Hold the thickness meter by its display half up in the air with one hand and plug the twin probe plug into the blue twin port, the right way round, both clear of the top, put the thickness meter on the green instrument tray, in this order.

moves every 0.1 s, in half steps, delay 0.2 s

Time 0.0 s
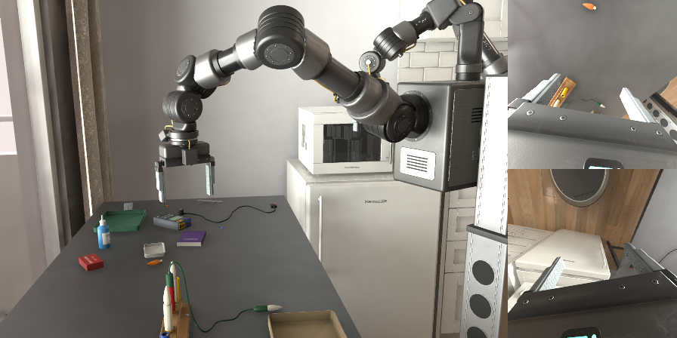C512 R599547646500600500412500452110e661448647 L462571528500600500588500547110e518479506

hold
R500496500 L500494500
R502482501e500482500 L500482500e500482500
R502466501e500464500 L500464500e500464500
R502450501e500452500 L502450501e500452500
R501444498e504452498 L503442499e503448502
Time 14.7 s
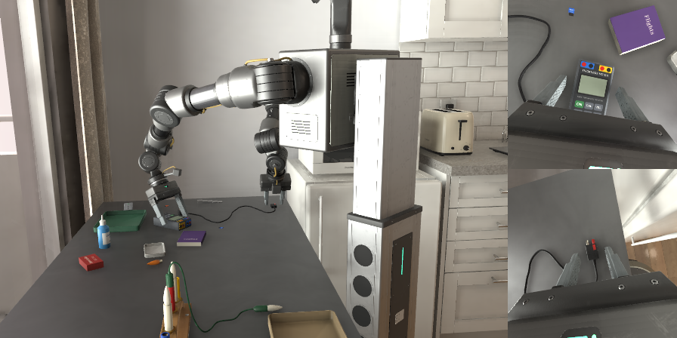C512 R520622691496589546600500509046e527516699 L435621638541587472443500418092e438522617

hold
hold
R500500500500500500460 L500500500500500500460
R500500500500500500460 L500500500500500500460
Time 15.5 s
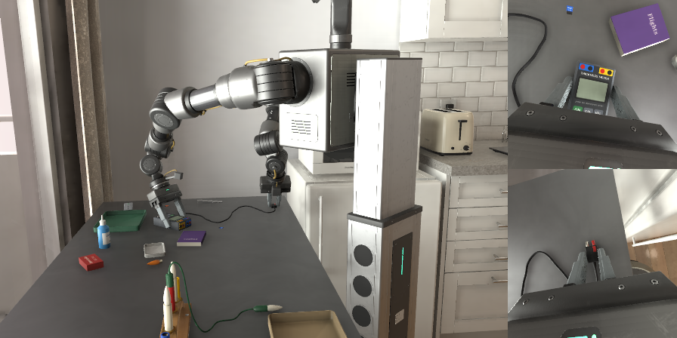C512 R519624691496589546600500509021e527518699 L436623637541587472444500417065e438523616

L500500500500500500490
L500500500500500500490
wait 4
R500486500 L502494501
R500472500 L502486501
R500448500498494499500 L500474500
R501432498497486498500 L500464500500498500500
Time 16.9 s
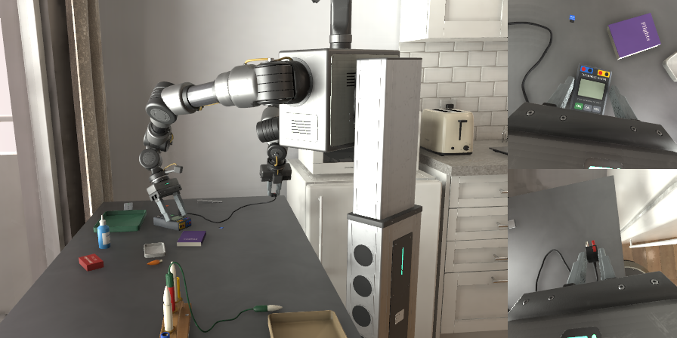C512 R519611691493590543598499519022e528506703 L436617637541587473445500416066e435518614

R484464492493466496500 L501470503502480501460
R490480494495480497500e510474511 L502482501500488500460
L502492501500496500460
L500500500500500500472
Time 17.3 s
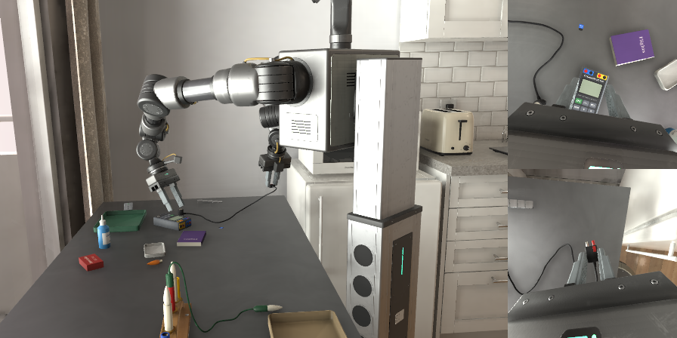C512 R517603690487592536590497543021e532497708 L436609638543587479455500411042e431513606

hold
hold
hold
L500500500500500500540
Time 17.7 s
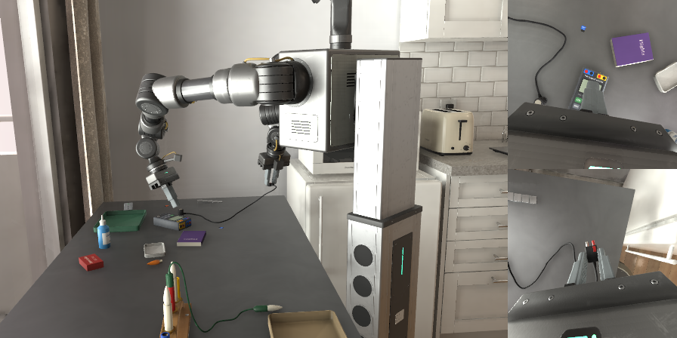C512 R516602689486593534589496546021e532495708 L436608638544588479457500410000e430512605

L500500500500500500540
L500500500500500500540
L500500500500500500540
L500498500500500500540
L501498498500500500540
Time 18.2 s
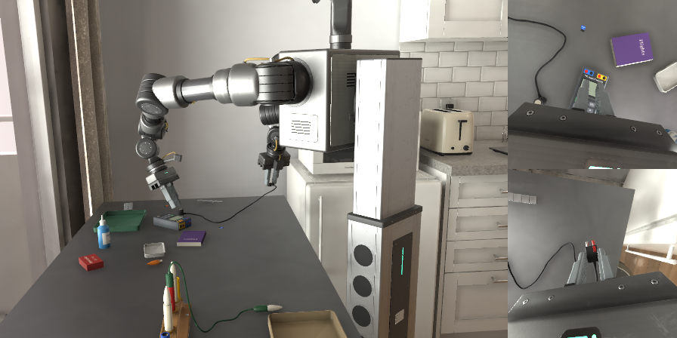C512 R516602689486593534589496546021e532495708 L436608638544588479457500410028e430512606

L500500500500500500540
L500500500500500500528
hold
hold
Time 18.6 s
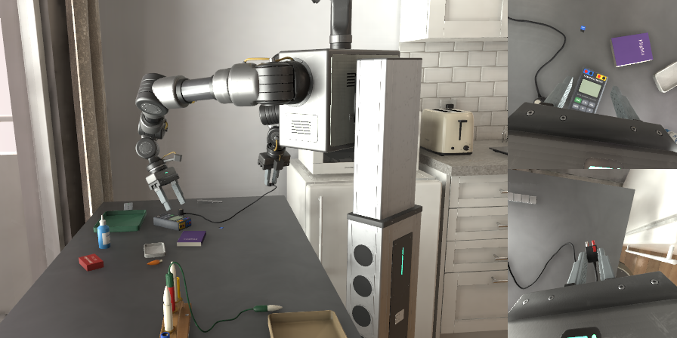C512 R516602689486593534589496546021e532495708 L436608638544588479457500410086e430512606

L500508500500504500500
L499524497500512500500
L499540497498518499500
L499552497497522498500
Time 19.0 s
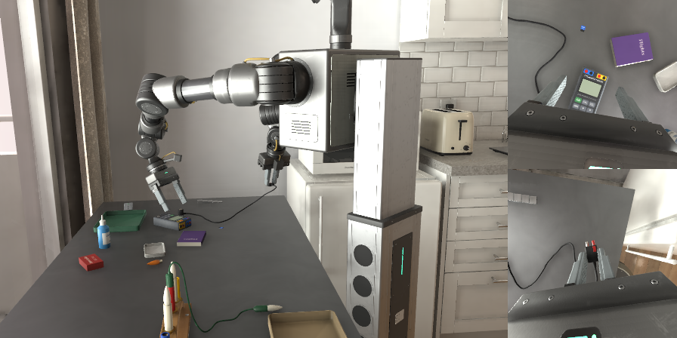C512 R516602689486593534589496546021e532495708 L436609638543587479455500411092e431514607

L499552497498518499500
L498546499
L497534498500502500500
L499524497
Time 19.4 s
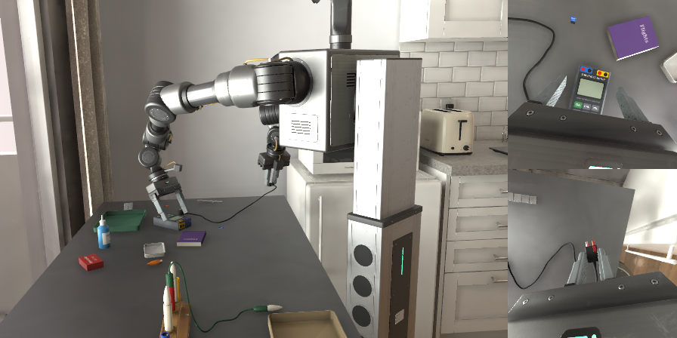C512 R516602689486593534589496546021e532495708 L436619637541587472444500417092e437521615

L500512500
hold
hold
L500500500500500500460
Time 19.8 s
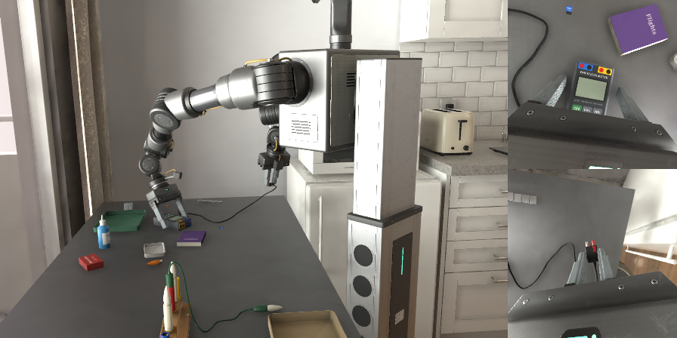C512 R516602689486593534589496546021e532495708 L435623637542586472444500417092e438524616

L500500500500500500460
L500500500500500500460
L500498500500500500460
L500498500500500500460
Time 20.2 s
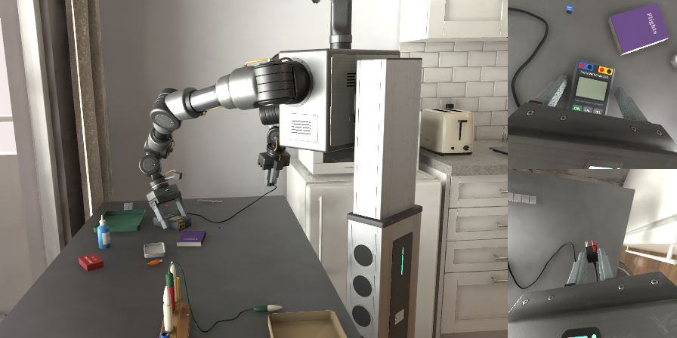C512 R516602689486593534589496546021e532495708 L435623637541586472444500417075e438524617

L500498500500500500490
L500498500500500500490
L500500500500500500490
hold
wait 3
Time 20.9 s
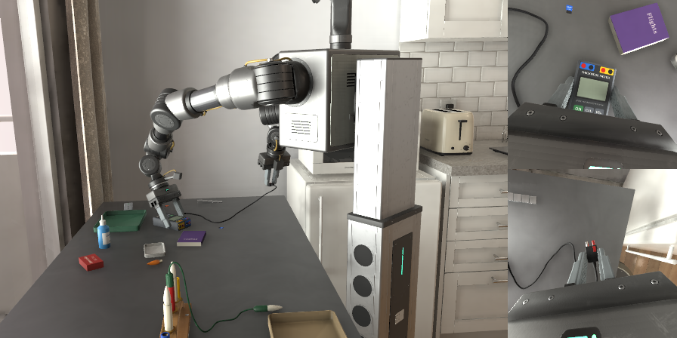C512 R516602689486593534589496546021e532495708 L435623637541586472444500417065e439524617

R491496495498490499500 L501490498
R480492490497480498500 L501478498
R469488486495470497500 L500460500502498501500
R465486481494466499500 L502446501502496501500
R461484479494462499500 L501440503502486501500
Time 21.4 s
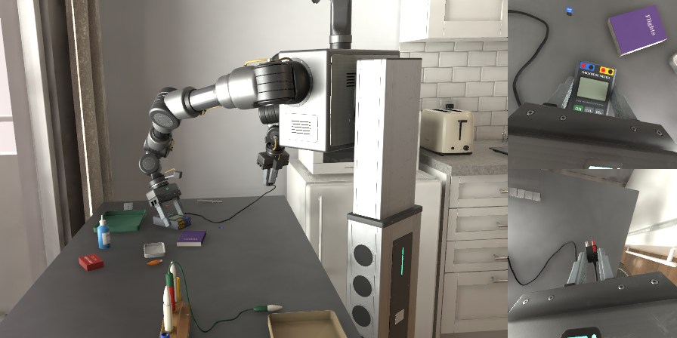C512 R514601688485594532585496553021e533494710 L435621637541586472444500417065e436521615

R460484481495460501500 L501442505501476503500
R460484481495460501500 L501448505499470502500
R460484481496462502500 L502452508500470500500
R460484481496460502500 L501454510501470498500
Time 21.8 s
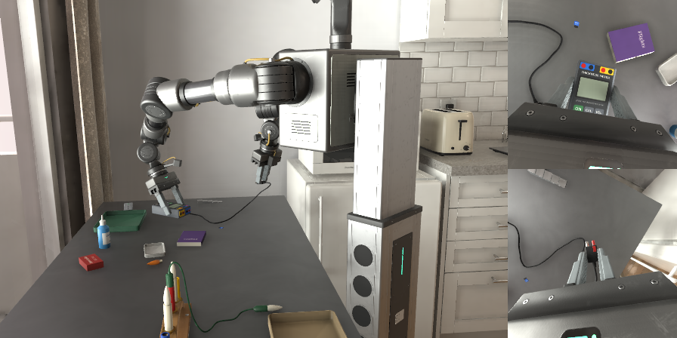C512 R506598684478595523567498574021e536492712 L435609638543588478454500411065e431513606

R460484481496460502500e511488509 L502454513503470499500e481472458
R460484481498460503500 L503456518500470500500e486470468
R460484481500462504500 L504458524500470500500e489474475
R462486482499462506500 L505464531501470498500
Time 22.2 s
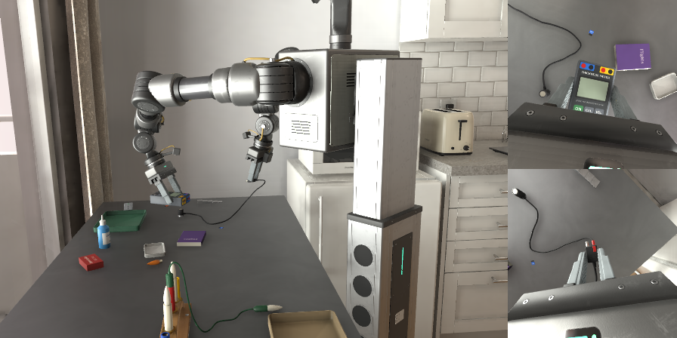C512 R497595680472595514544500590021e538490714 L436601640547588488474500404065e427508599

R459486482499460506500 L503468537502470497500
R460488481499460506500 L505480543500470496500
R459486480499460509500 L504484547499470495500
R459486482499462509500 L509490547499470495500
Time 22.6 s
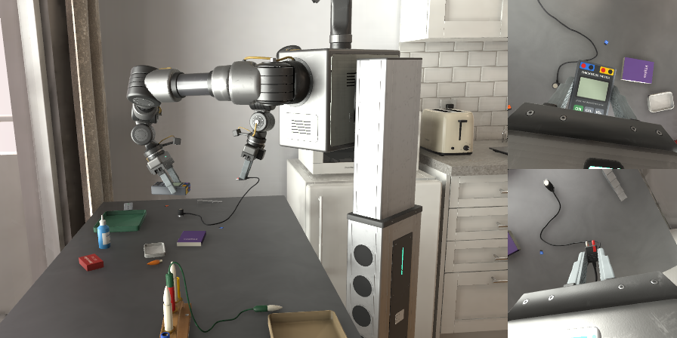C512 R489592677466594505518502598021e539489716 L436594646550587498494501400065e426506596

R458488484501462510500 L516492547500472496500
R449488481501466510500 L528492547499478497500
R441490478502472508500 L539490544501486498500
R441494481501482505500e477500472 L543494533
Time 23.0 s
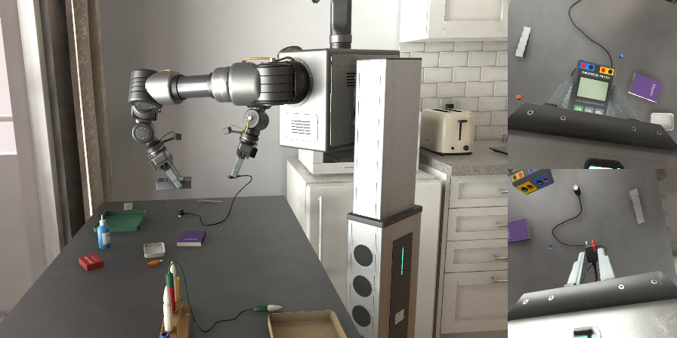C512 R480590673460591495491501600021e539490716 L439592656552585508515500401065e426509597

R448498485e477504472 L539496516
R463500492e481506477 L527496505
R475500494 L520496502
R487498499 L511498502
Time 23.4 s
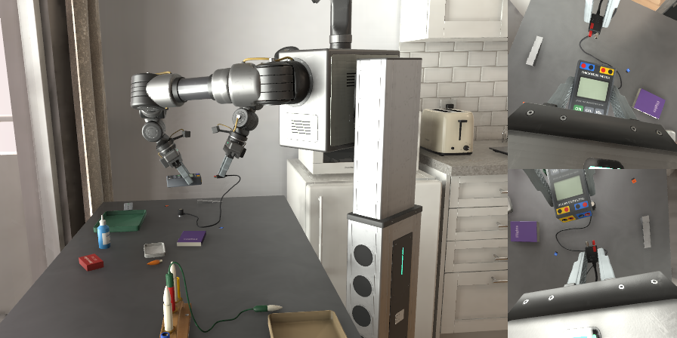C512 R469589670458590491481500598021e535491711 L447591662552585510519500402065e427511598

R494500499 L506498501
hold
hold
hold
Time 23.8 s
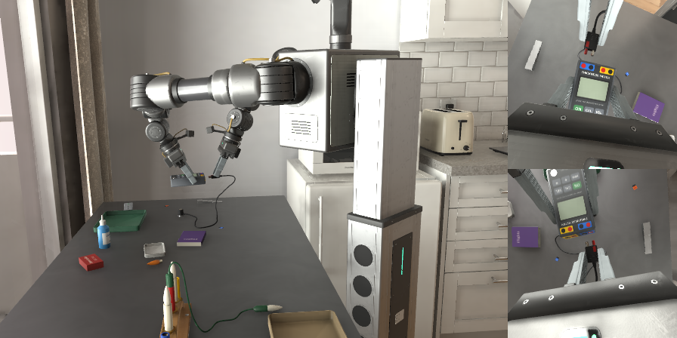C512 R466589669458590491481500598021e534491710 L449591662552585510519500402065e427511597

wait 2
R498498499
R492498498501500498500
R490498497
R490500497
R490500497
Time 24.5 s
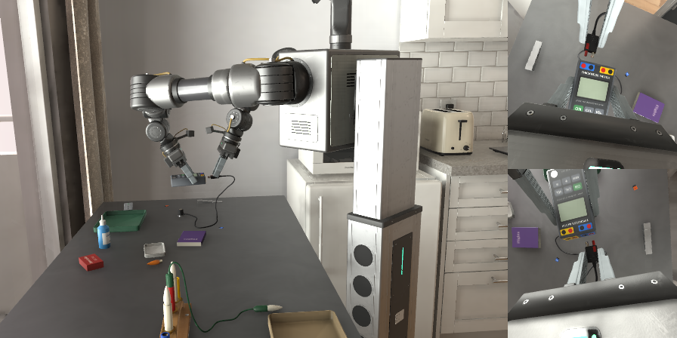C512 R465589669458591492481500598021e533491709 L449591662552585510519500402065e427511597

R492500498
R492500498
R494500499
R492500498501500503500
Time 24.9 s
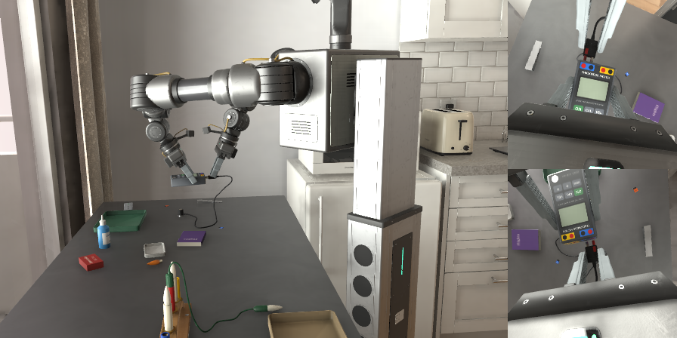C512 R464589669459591492481500598021e532492708 L449591662552585510519500402065e427511597

R489498498
R486500496500500504500
R483500497 L506498501
R479500497499500506500 L508498502499500497500
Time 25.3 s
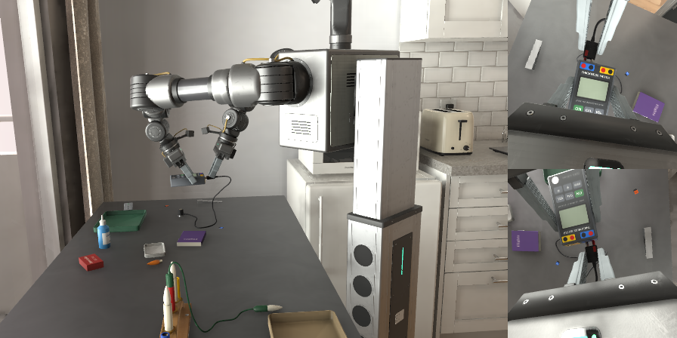C512 R462589668458591492481500598021e532492707 L448591662551585510519500402065e427511597

R477498496
R475498494498500508500 L514498504
R475498494
R476498493
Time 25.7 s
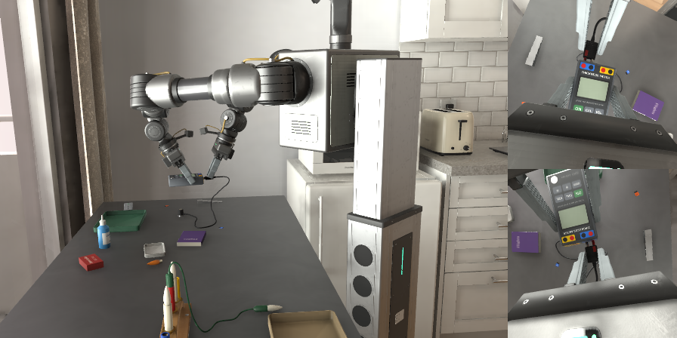C512 R461590668458591492480500598021e531493706 L447591662550586510521499402065e427511597

hold
R487496495499502506500
R496494495500504504500
R502492497501504503500
